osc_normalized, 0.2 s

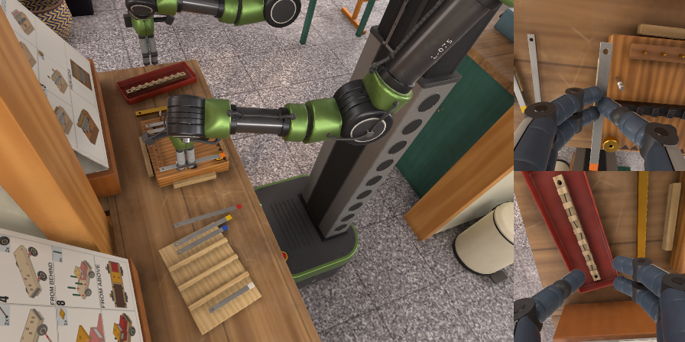R 527 -344 147, 0 0 -100, -1 100 0, 28, tips 0 -23 145, 12 22 147, -12 22 147. L 522 33 108, 0 1 -100, 1 -100 -1, 0, tips 0 7 145, 12 -6 147, -12 -6 146. Base. Camera 618 556 808, -30 -51 -81, -92 36 12

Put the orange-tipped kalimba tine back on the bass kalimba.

[0.000, 0.000, 0.000, 0.000, 0.000, 0.000, 0.55, 0.000, 0.000, 0.000, 0.000, 0.000, 0.000, 0.000, 0.000, 0.000, 0.000, -0.284, -0.029, 0.000, 0.000, 0.000, 1.00, 0.000, 0.000, 0.000, 0.000, 0.000, 0.000, 0.000, 0.000, 0.000, 0.000, 0.000, 0.000]
